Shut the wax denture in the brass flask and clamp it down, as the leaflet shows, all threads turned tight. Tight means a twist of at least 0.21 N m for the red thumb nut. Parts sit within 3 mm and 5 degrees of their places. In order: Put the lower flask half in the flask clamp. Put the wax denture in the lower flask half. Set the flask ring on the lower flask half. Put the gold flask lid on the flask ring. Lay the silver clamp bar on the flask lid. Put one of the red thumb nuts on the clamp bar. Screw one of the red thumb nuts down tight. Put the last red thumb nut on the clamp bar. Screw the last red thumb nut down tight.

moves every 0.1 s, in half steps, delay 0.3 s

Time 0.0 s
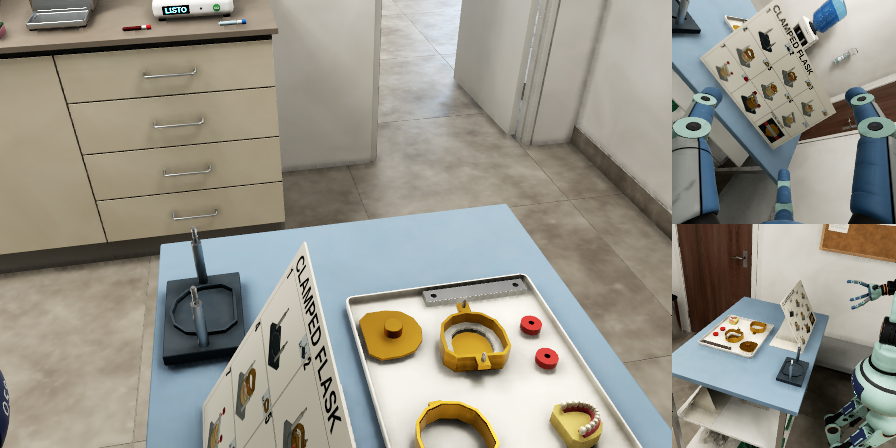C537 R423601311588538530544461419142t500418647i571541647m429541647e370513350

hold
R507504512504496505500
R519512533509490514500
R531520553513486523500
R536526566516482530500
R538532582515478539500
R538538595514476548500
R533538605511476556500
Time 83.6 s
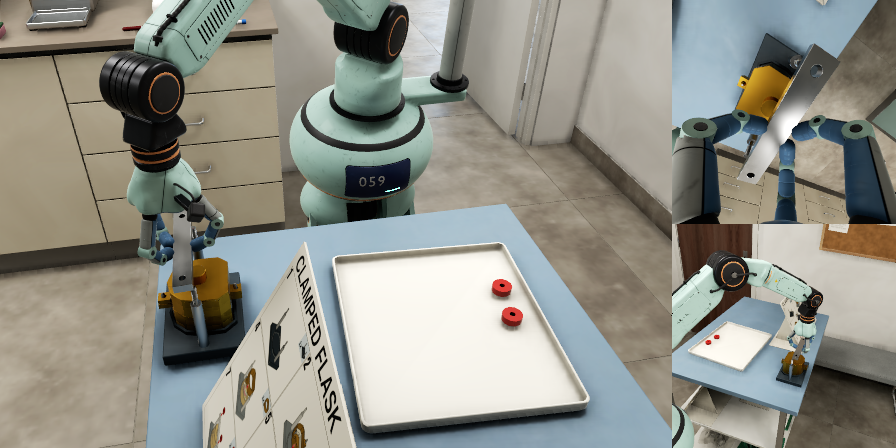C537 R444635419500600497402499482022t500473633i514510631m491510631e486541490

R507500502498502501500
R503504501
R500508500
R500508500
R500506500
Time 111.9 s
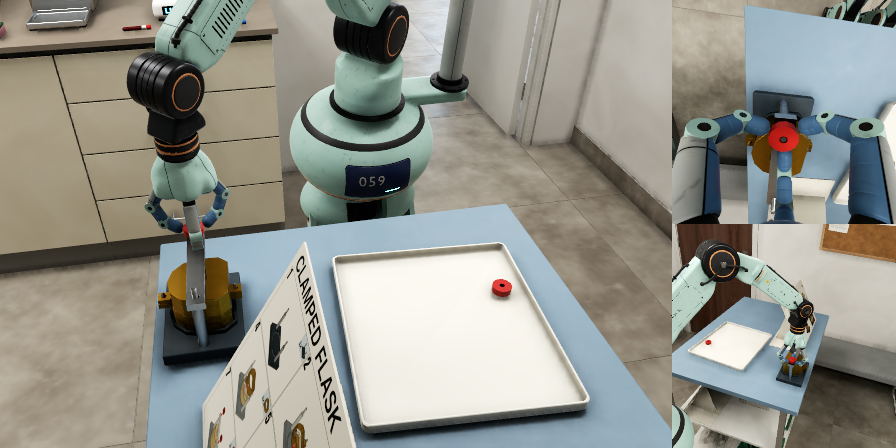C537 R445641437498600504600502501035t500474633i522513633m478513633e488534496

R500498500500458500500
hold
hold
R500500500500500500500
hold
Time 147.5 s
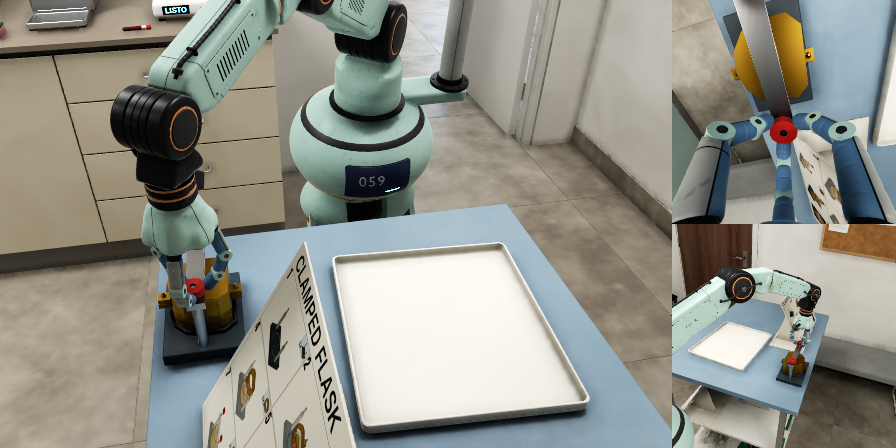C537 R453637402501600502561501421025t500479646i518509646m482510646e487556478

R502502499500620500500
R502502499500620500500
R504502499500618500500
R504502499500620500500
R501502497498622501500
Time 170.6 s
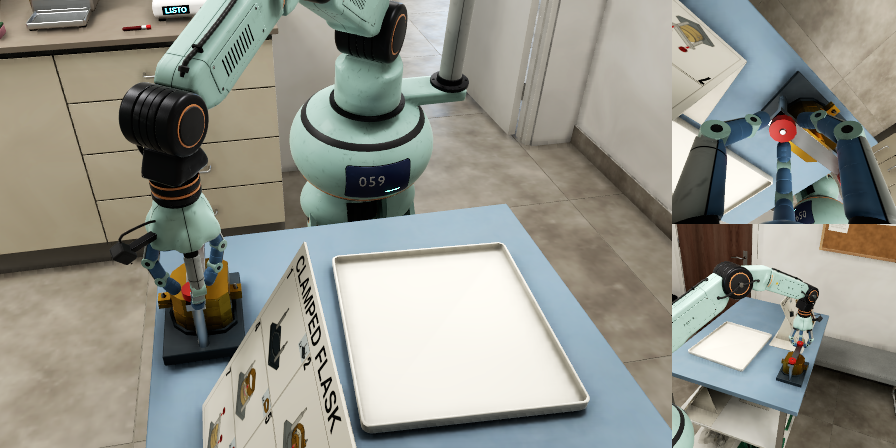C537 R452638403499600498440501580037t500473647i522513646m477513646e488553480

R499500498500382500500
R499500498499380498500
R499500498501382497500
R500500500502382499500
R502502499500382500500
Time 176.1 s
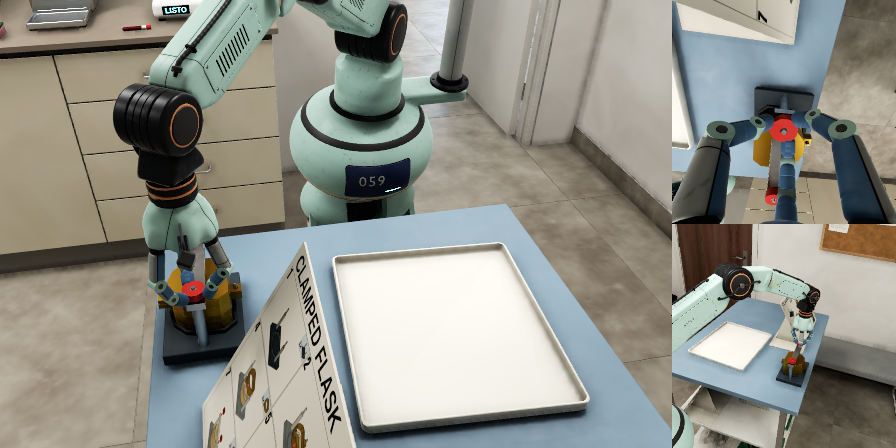C537 R452639403500600497405501531024t500479646i519504645m488514645e487553480

R503498501500522500500
R503498501500520500500i467494482m518472481
R503498501500522500500
R503498501500522500500i467496482m518470481
R503498501500522500500
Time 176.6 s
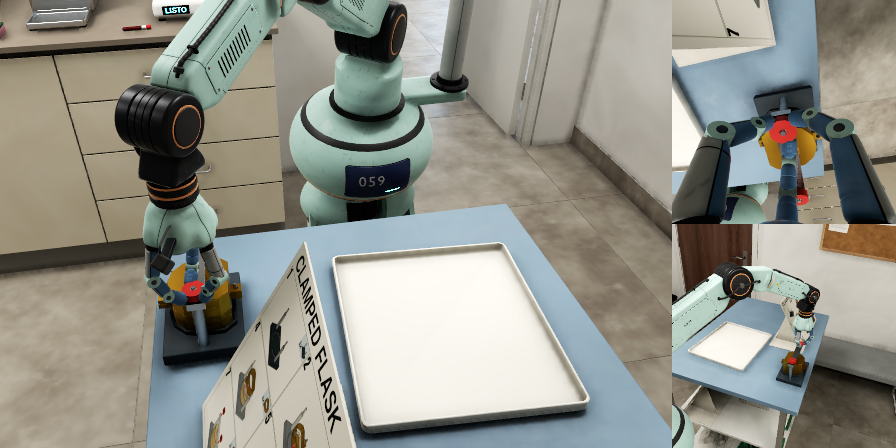C537 R452639402500600497415501553023t500479646i519503645m488515645e487553480

R503498501500522500500t501523488i466497482m517469480
R503498501501522502500
R503498501501522502500t501523488i466499482m517467479
R500500500500498500500
Rt501523488i465501482m516466479
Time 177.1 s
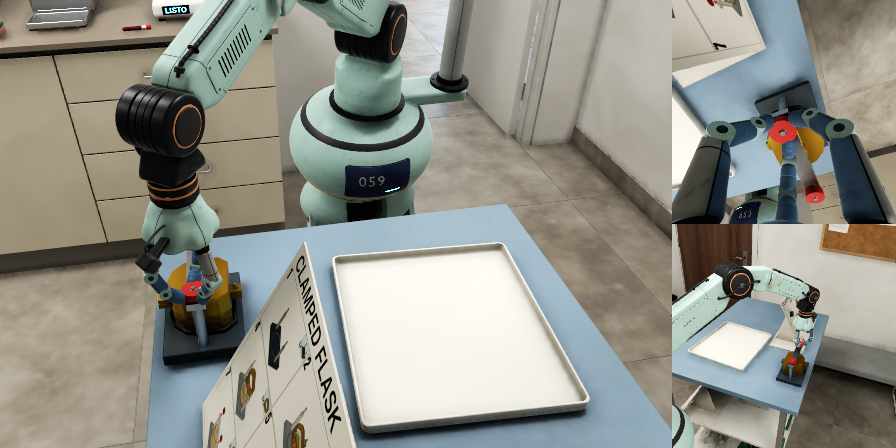C537 R452639402499600497427501568023t500479646i519503645m488515645e487553480

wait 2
Rt501523488i466501482m517466479
Rt501519491i471500486m519474482
Rt500508497i488500496m508490495
R503502501t500499500i501500500m499500500
Rt500497500i502502500m497501500
Rt500495500i503503500m495501500
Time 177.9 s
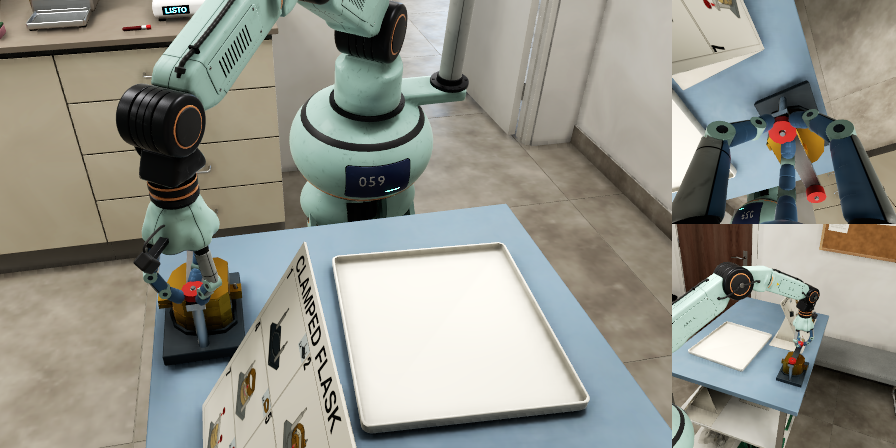C537 R452639402499600497425501567024t500479646i519504646m487515645e487553480

Rt500484500i513512500m483505500
R500496500t500474501i526520500m473510501
R500478500i521518500m474511500
R503462503i511510500m483506500
R526466518496496501500i502503500m494501500
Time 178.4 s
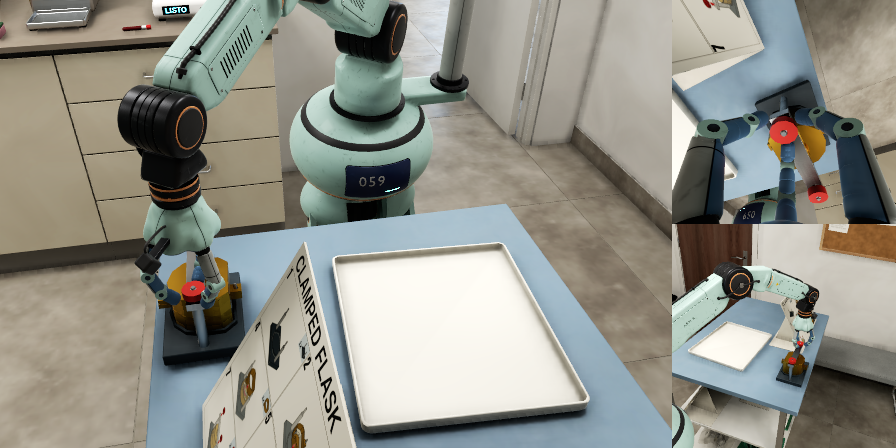C537 R452639403499600497426501567057t500462647i533515646m471520646e488553480

R552484536493490503500
R572500548480478510500m501499500
R581510555468468517500
R585514562462462519500
R586518564465458520500
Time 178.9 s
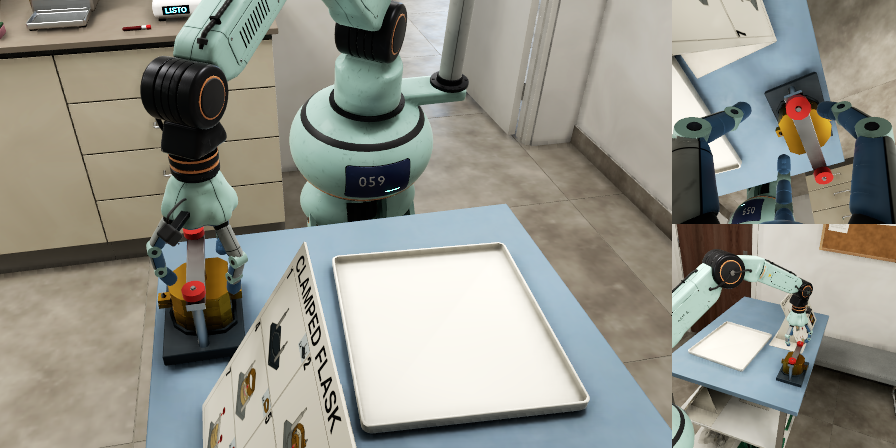C537 R464633410495599486418504558084t500450647i544525646m456525646e495538489

R589522565475454520500
R591526564488448519500
R594528563504444516500
R594526563515444511500
R592526561519444510500
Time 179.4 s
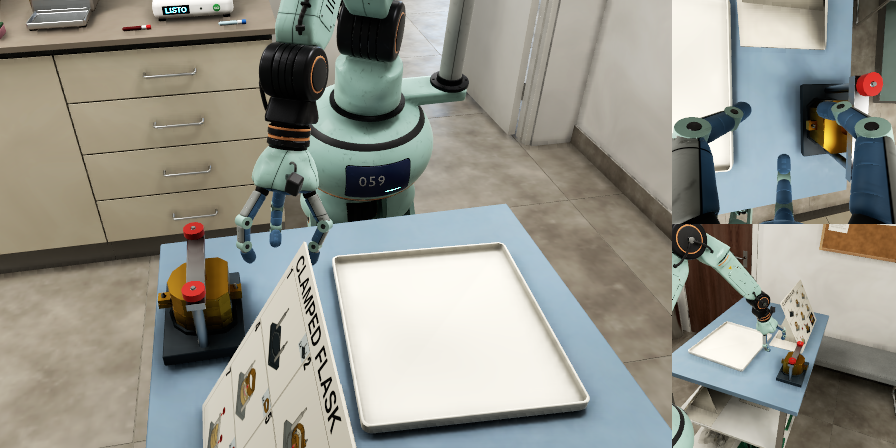C537 R485638425490591460402499522084t500450647i544525646m457525646e510520509

R594530563521442509500
R596530560520444507500
R593532559519448506500
R588534557514454503500
R583536554509462501500
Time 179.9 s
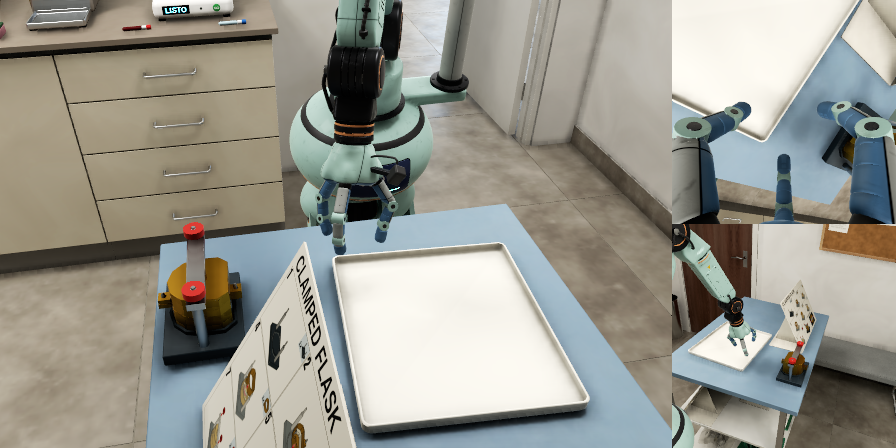C537 R511646443498595470406488468084t500450647i544525646m457525646e517517514

R569536547504474500500
R557536536500486500500
R539534524499494498500
R525532514
R512522508
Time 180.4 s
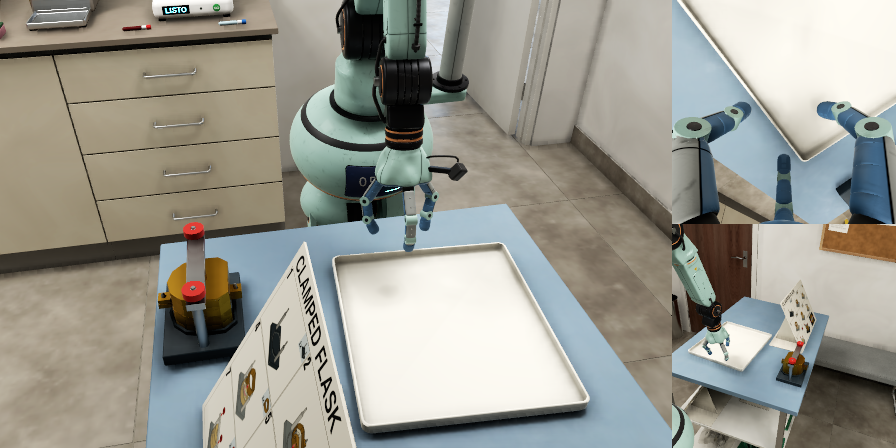C537 R531656456503597476420488441084t500450647i544525646m457525646e524518512

hold
hold
hold
R500510496505500502500
R501522491510498503500
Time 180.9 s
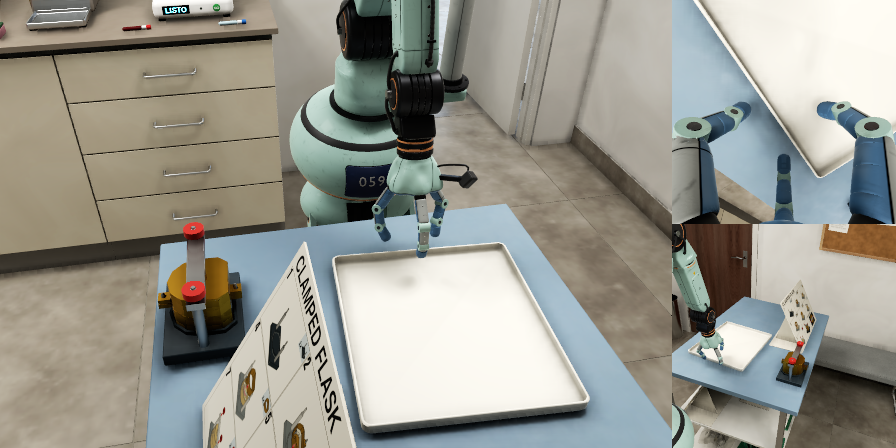C537 R534660459504597476421489440084t500450647i544525646m457525646e525520508

R501526491511498502500
R500522494509500501500
R500516494507500502500
R501508491
R502504489
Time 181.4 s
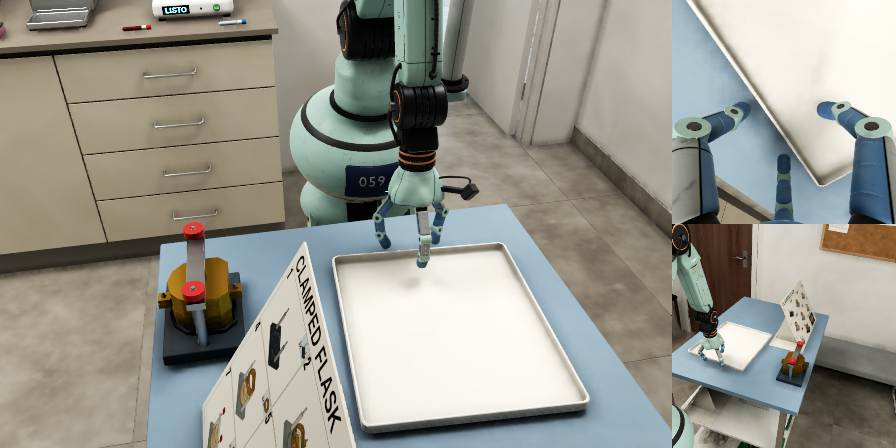C537 R534665457502599483421492439084t500450647i544525646m457525646e527524502

R503502484
R504500481
R505498479497498499500
R506498472496498500500
R506500466496498500500
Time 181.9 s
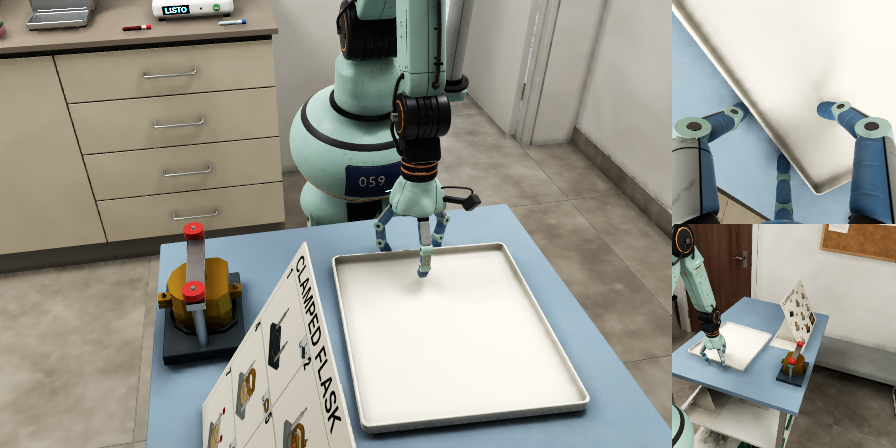C537 R535666454502599485421492439084t500450647i544525646m456525646e527526500

R509500462496498500500m501501501
R509500460493498498500
R510498460493496498500
R509500460496496500500m502501500
R509500462496498500500
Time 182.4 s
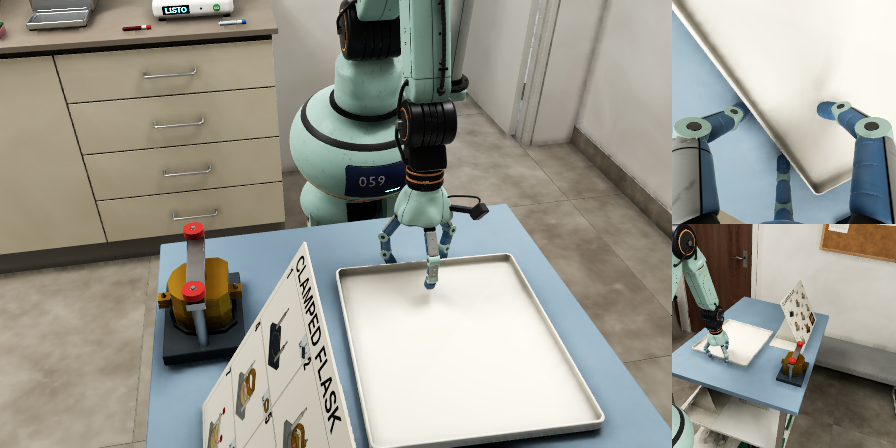C537 R537666443503598480423490437085t500450647i544525646m455525647e528528497

R508500465493498498500m503500500
R508500471
R506500476497498499500
R504500481497498499500
R501498491m502500499
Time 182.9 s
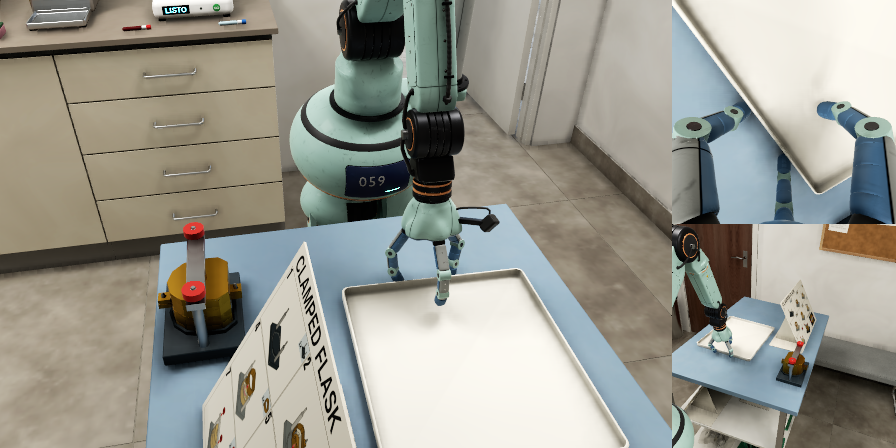C537 R539666435504597477424488436084t500450647i544525646m456525647e528531494

R501492502498498501500m502500499
R500486511
R499490509497500499500
Rm499500500
R500500500
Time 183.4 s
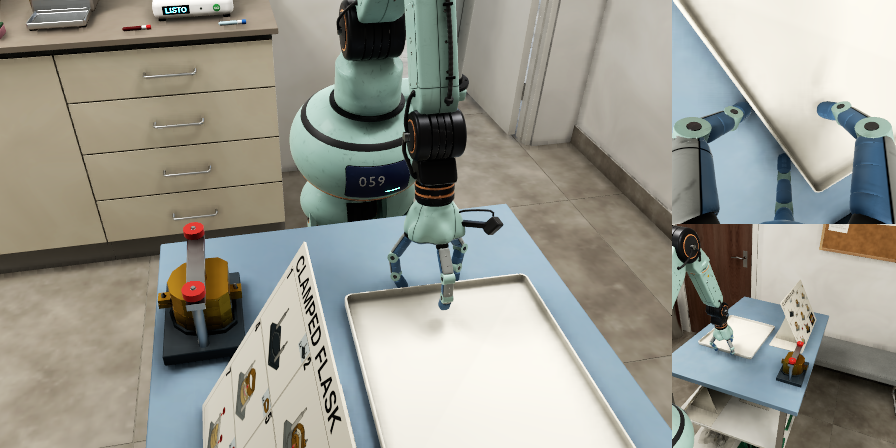C537 R540664434505597475425487435083t500450647i544525646m458525646e528530495

hold
R501496502
R500478504
R497458508498500501500
R496438512496500501500
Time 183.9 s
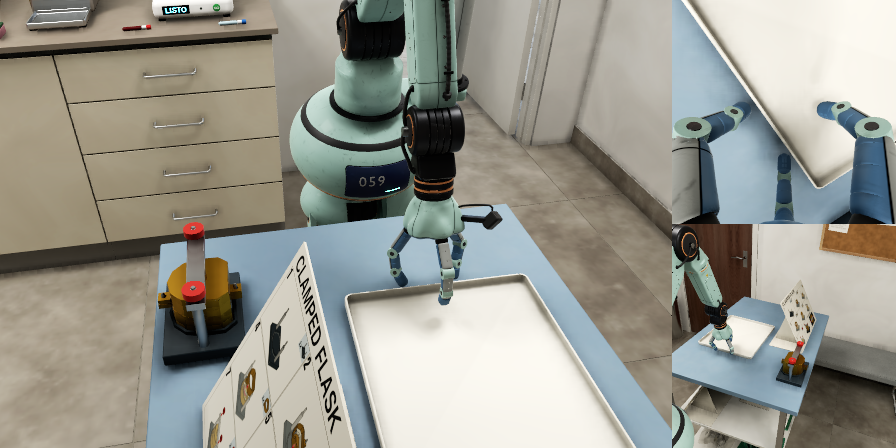C537 R540663434505597475425487436083t500450647i544525646m458525646e528530495

R497426514496500500500
R497420514
R497418516497500499500
R497426514
R498436511498500501500
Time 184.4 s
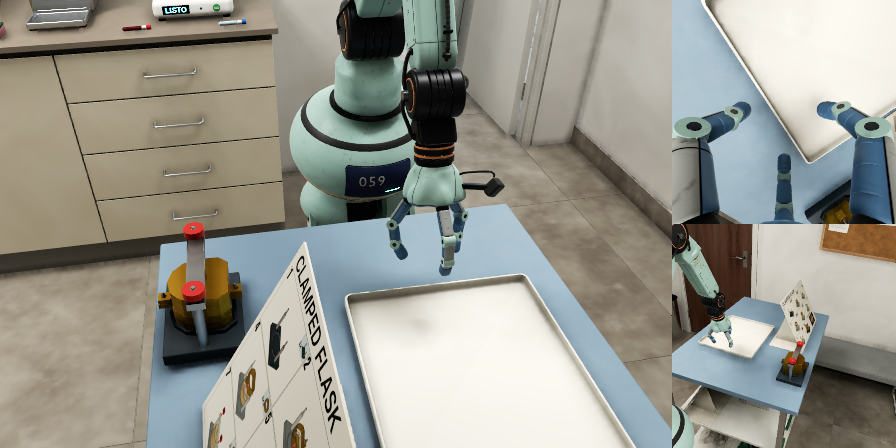C537 R539646437505596472424485436083t500450647i544525646m458525646e526520509

R498452507498500501500
R500464506498500501500
R500482504
hold
R499500498
